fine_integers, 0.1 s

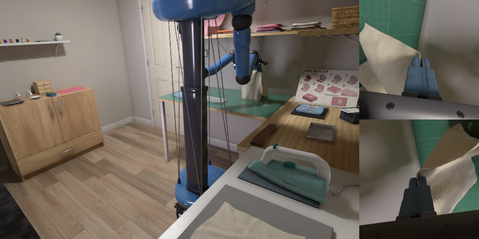R 636 -136 1083, 76 0 -65, -65 1 -76, 2. L 636 28 1083, 76 0 -65, 65 0 76, 2. Base. Camera -1204 -821 1380, 70 62 -36, 65 -76 -6
63551,-13637,108335,-17052,17152,-7818,197,63582,2842,108336,17079,17076,7877,216,0,0,0

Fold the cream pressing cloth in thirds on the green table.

61910,-14347,106229,-17397,17505,-7427,266,61979,2156,106291,17485,17484,7427,515,17,15,2
